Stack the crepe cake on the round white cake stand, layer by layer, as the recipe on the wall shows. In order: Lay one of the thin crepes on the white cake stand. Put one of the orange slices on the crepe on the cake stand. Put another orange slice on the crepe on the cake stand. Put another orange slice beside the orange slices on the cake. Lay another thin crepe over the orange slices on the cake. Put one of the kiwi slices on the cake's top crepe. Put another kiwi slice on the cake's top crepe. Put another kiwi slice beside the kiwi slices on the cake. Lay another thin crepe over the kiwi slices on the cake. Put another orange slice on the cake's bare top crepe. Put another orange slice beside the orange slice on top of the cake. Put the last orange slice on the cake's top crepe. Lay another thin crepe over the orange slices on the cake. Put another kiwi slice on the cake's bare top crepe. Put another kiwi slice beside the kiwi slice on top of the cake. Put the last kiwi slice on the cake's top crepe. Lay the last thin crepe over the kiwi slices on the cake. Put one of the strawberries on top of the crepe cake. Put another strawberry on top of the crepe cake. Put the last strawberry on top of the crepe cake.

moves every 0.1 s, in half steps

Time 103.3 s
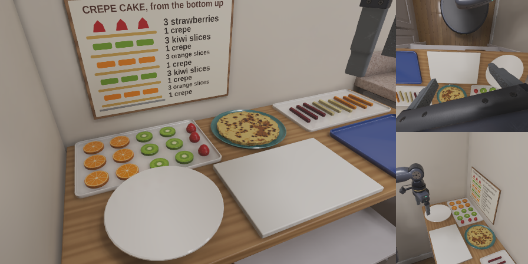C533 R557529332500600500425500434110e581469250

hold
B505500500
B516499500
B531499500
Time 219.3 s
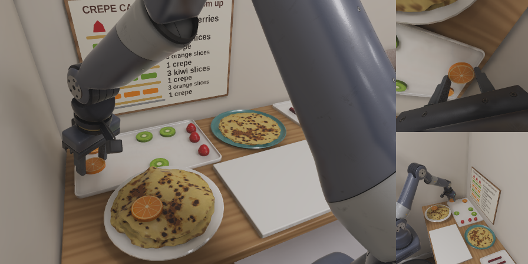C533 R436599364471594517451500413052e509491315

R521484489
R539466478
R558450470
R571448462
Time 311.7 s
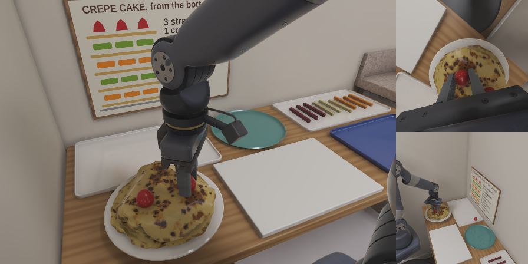C533 R494587334500600500475500403030e542471293

R501514496500500500514
R500506500
hold
hold
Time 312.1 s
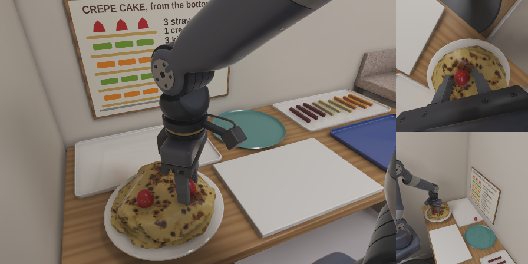C533 R494589334500600500475500403044e541472294

hold
hold
hold
hold
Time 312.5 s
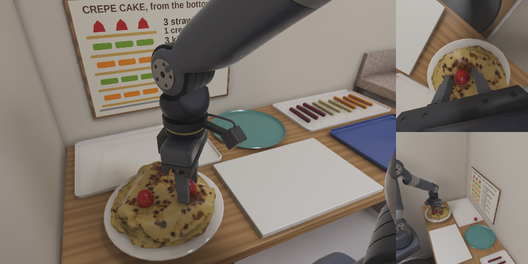C533 R494589334500600500475500403044e541472294

hold
R502500502
hold
hold
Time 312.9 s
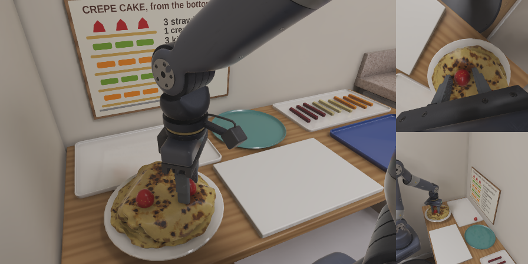C533 R494589334500600500475500403044e541472294

hold
R500474502
R501452508500500502503
R501448534499496506500
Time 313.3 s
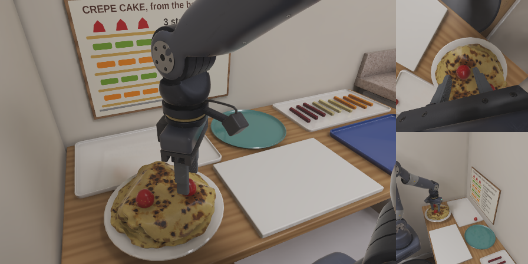C533 R494582336499600500476500403047e544471292

R501458564499490510500
R500480585502488512500
R501502595502488512500
R500514599500488512500
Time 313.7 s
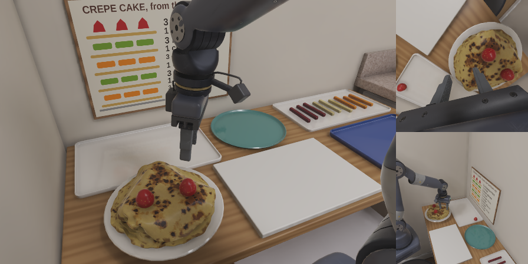C533 R494579352491600500483498401047e543472298

R499518597502488512500
R501522595502488514500
R501524595502488514500
R501524597502488514500
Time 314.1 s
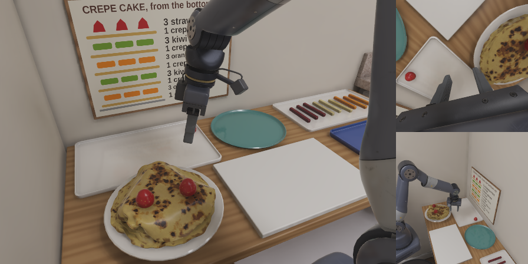C533 R493584376480598498494497400047e539477313

R499524595502488512500
R501524593502490512500
R501524595502488514500
R501524597502488514500
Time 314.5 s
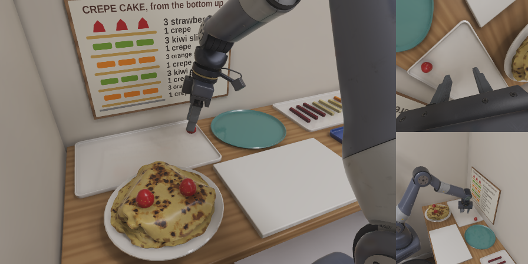C533 R493589394472596497502497400047e537487330

R499524593502488514500
R500522587502490514500
R501520579502490514500
R500520561504488514500
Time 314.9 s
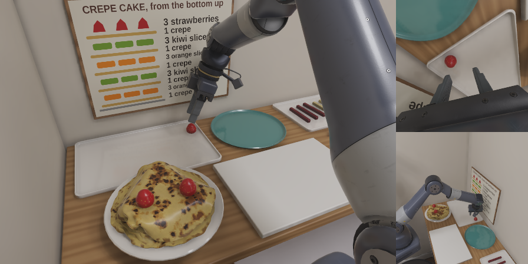C533 R493594414463593494511498401047e537500346

R500518540504488512500
R500510518501494508500
R501502504
R500498498
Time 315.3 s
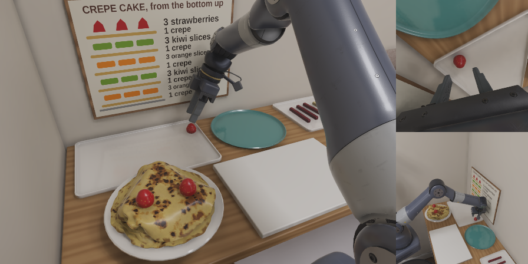C533 R492597419458590493517500401047e538505351

hold
hold
hold
R499498496
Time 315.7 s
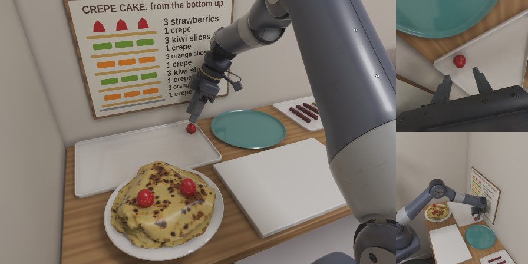C533 R492597419458590493517500401047e538505351

R499496496
hold
hold
hold
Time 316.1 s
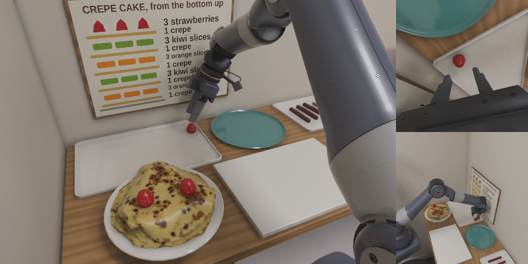C533 R492597419458590493517500401047e538505351

R502514498
R504530497
R504540499
R504544499
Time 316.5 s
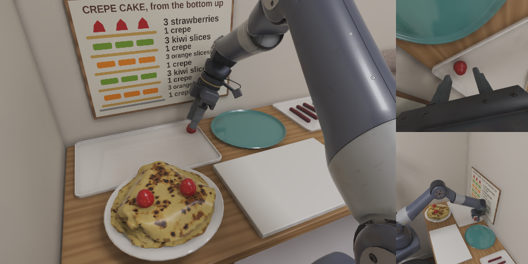C533 R492604419458590493517500401047e537507352

R504538497
R502522498
hold
hold
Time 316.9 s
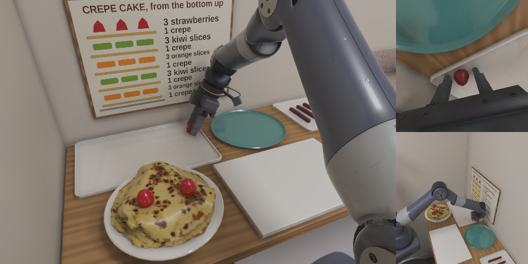C533 R493609419458590493517500401047e537510354

R502498498502500500497
R502498498500500500496
hold
R500498500500500500497
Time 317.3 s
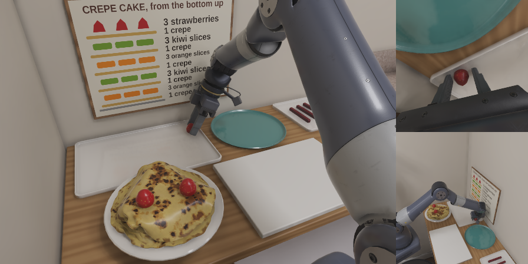C533 R493608419458590493517500401040e537510354

hold
R502500498500500500497
hold
R502498498500500500497
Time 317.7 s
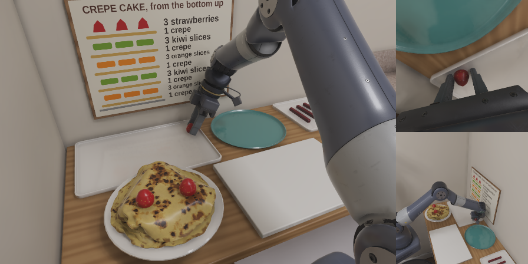C533 R493609419458591493517500401037e537510354

hold
R500498498502500500497
hold
R502498498500500500497
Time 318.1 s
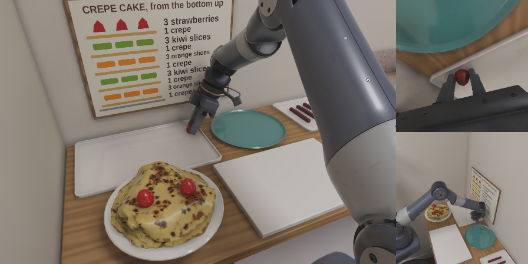C533 R493609419458591493517500401031e537510354

hold
hold
R500496500
R500482500
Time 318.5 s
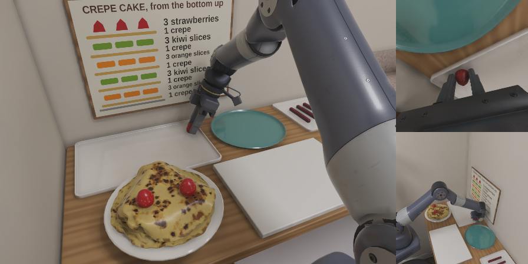C533 R493608419458591493517500401030e537510354

R500466498
R502452498
R502448498
R502464498
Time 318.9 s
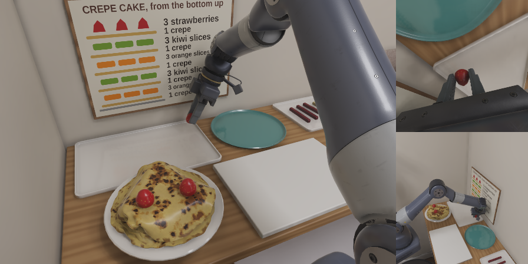C533 R493598419458591493517500401030e538506351

hold
hold
hold
hold
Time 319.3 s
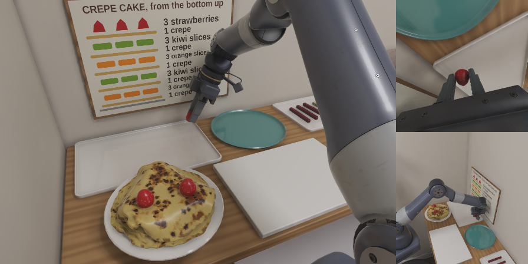C533 R493598419458591493517500401030e538505351

R495490477
R491482451
R486474427
R484472413
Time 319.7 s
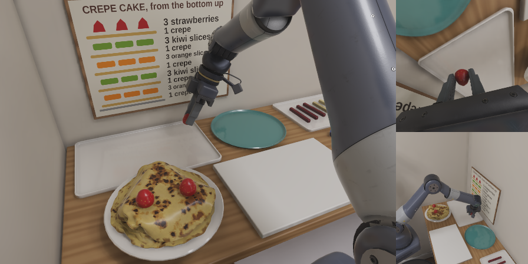C533 R490594408458591493516500401030e537498344

R481470406
R481468404
R481468404
R481468404
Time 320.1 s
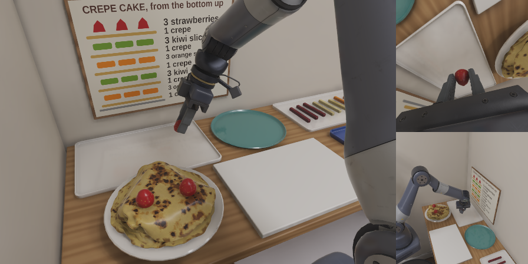C533 R487588389458591494516501401030e537486329

R481468406
R483470407
R483478403
R481486404
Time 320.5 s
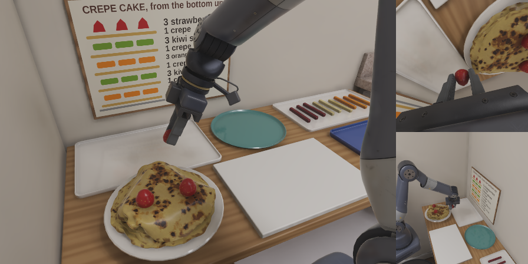C533 R483583368458591494516501401030e539477313

R481492404
R481500408
R486516427
R494528456
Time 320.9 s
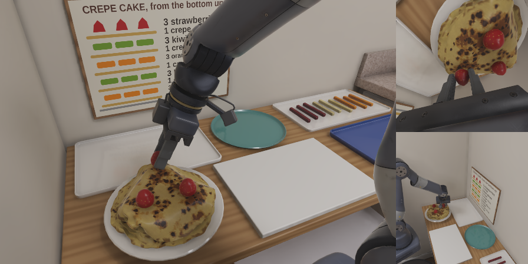C533 R479583349458591494516501401030e541473302

R497528480
R499518492498500500514
R500508498
hold
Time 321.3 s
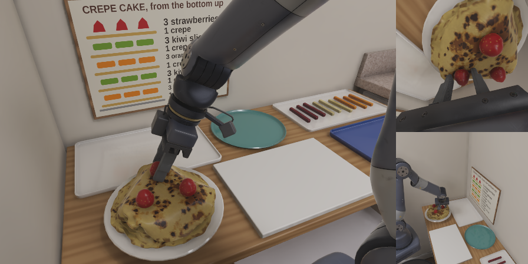C533 R478588346458591493516500401044e539474304

R502500502
hold
hold
hold
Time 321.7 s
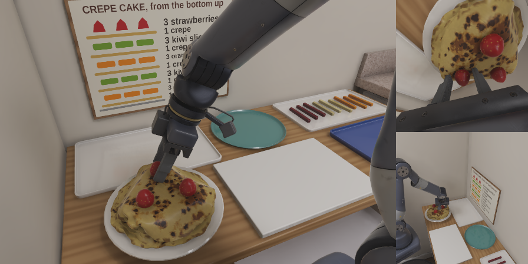C533 R478588347458591493516500401044e539474304

hold
hold
hold
R502500502
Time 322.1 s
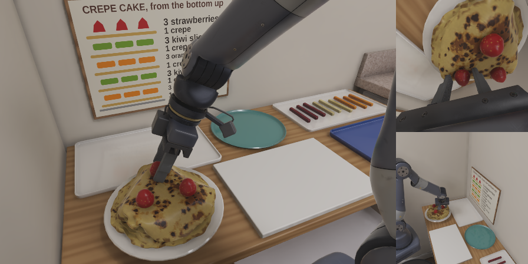C533 R478588347458591493516500401044e539474304

hold
R500500500
hold
R502496500
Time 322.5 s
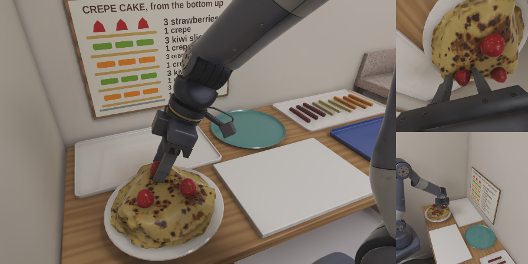C533 R478588347458591493516500401044e539474304

R502480500
R502460500
R507442505
R516430514500500500540
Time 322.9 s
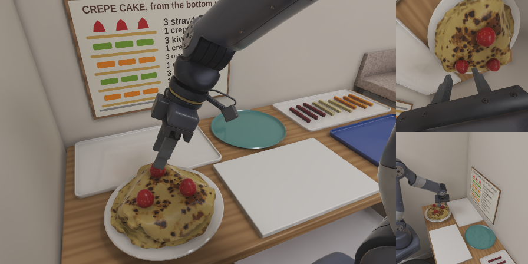C533 R479578348458591493517500401045e543472299

R532434530500500500540
R546444544500500500540
R554452555500500500540
R559460559500498500540
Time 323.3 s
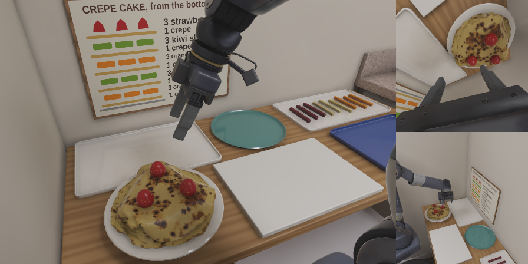C533 R489566358458591493517500401081e548471296

R561464560500500500534
R558466557
R549470548
R537478537
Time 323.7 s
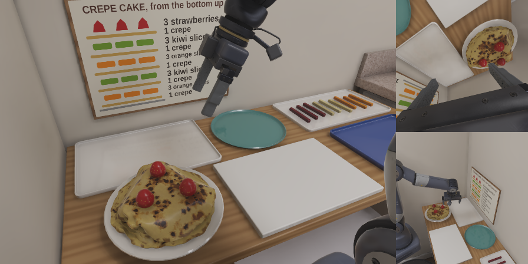C533 R501559370458590493517500401110e550472300

R521488519
hold
hold
R500500500
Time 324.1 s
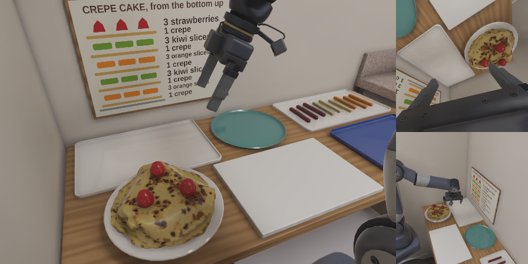C533 R503558371458591493517500401110e550472301

hold
hold
R500500500
hold
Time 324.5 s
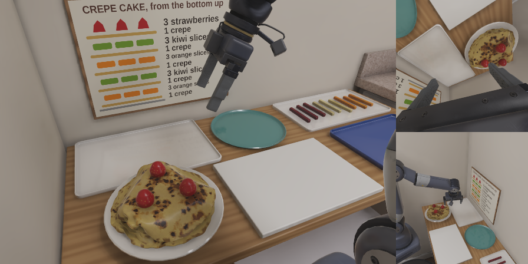C533 R503558371458591493516500401110e550472301

hold
hold
hold
hold
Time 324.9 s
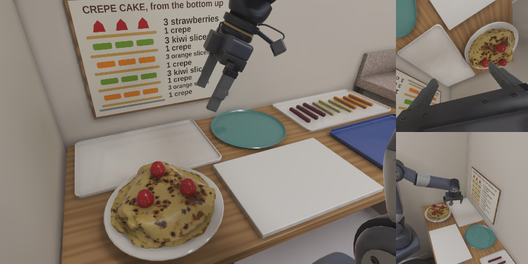C533 R502558371458591493516500401110e550472301

hold
hold
hold
hold
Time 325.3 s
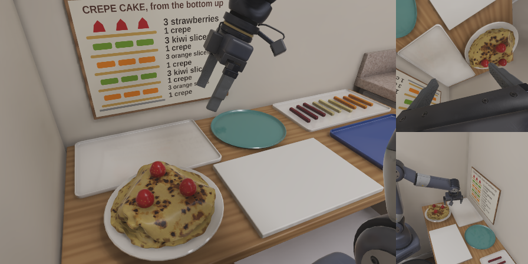C533 R502558371458591493516500401110e550472301

hold
hold
hold
hold
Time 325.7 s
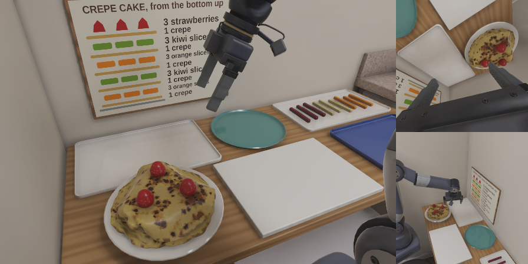C533 R502558371458591493516500401110e550472301

done
